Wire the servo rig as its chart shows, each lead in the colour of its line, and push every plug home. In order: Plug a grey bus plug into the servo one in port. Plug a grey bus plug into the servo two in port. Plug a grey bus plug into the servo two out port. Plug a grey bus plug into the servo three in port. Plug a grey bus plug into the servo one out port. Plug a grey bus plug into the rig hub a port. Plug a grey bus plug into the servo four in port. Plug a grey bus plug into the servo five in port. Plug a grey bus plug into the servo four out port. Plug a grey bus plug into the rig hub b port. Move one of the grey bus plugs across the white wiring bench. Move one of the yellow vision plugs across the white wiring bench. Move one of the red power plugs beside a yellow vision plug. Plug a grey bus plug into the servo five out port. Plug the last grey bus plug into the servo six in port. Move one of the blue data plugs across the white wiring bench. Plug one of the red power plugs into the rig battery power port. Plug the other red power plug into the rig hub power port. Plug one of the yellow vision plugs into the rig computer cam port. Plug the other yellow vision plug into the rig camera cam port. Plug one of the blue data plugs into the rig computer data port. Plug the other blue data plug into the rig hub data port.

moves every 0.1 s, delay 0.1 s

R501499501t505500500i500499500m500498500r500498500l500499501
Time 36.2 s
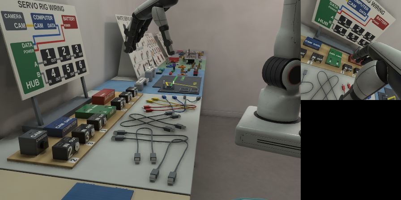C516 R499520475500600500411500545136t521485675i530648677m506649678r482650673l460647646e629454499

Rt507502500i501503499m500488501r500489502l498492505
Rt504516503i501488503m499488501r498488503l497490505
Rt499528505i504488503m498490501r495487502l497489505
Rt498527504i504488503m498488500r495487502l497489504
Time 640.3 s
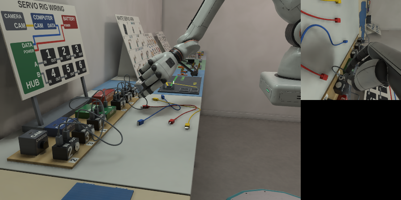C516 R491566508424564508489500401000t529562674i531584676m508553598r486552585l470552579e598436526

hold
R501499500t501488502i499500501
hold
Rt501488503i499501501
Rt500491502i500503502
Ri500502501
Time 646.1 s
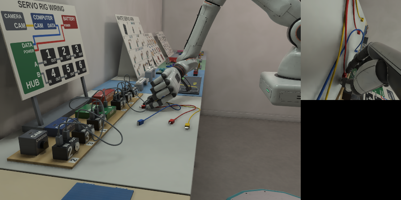C516 R497580516415550484519501402002t531546677i530586678m508553598r486552585l470552579e586451541

hold
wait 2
R500499500
hold
R501500500
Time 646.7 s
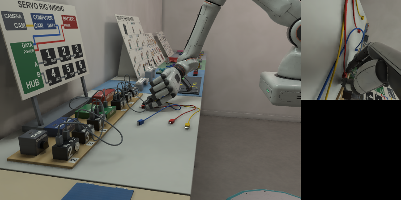C516 R497580516414550486517501401002t530546677i530586678m508553598r486552585l470552579e586450541

hold
hold
hold
Rt498511497i500495499
Rt498512497
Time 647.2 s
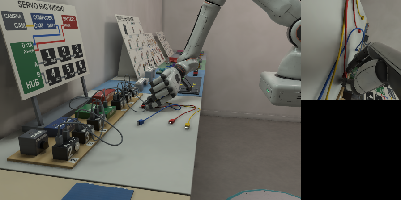C516 R497580516414550485517501401000t529548677i530585678m508553598r486552585l470552579e586451541

Rt499512497i501495499
Rt501512496
Rt502511496i500494498
hold
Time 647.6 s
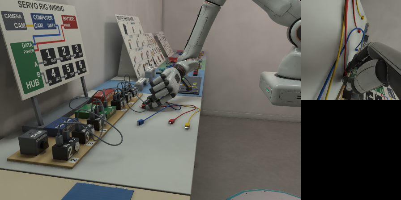C516 R497580516414550486517500401000t528554675i531586679m508553598r486552585l470552579e586451541

Rt502509497i499494498
hold
hold
R501501501494500499500
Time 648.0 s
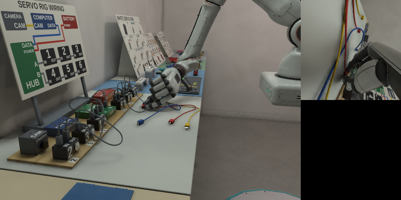C516 R497580516414550485517500401000t528554675i531586679m508553598r486552585l470552579e586451541

R501502502489500498500
R500501502492500499500
hold
hold
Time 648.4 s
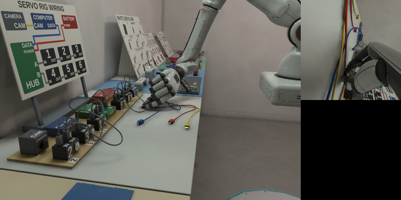C516 R497581516415550480517490402000t528554675i531586679m508553598r486552585l470552579e584454544

hold
R508497500501500500500
R517494501503500501500
R527489502506500501500
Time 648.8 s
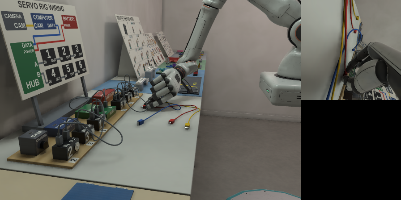C516 R499580516415550481517491402000t528555675i531587679m508553598r486552585l470552579e585453544

R532484502507499501500
R529475499505498502500
R520466495503498502500
R513456490502497502500
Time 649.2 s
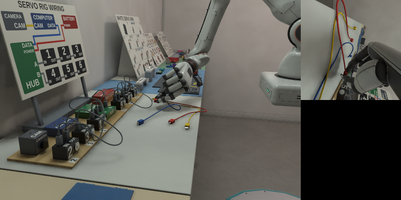C516 R511569516414548484519500402000t528555675i531587679m508553598r486552585l470552579e597440541

R508451486501495503500
R502451480501493504500
R498453475502491505500
R495454473502491506500
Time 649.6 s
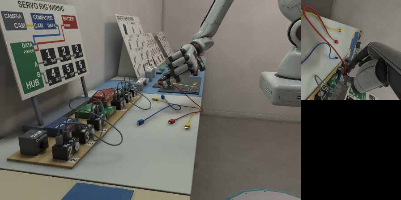C516 R513549507413544477528504404000t528555675i531587679m508553598r486552585l470552579e611428532

R494454473502490506500
R494459475502491505500
R494466477501492505500
R494482480500492502500
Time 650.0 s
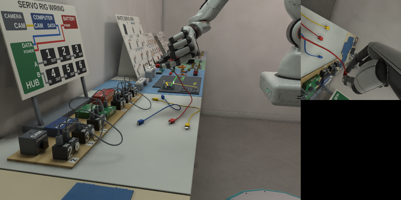C516 R511532497414539469537510408000t528555675i531587679m508553598r486552585l470552579e619424526

R491497480500492499500
R486517479499492496500
R483532477498491493500
R482539476498491492500
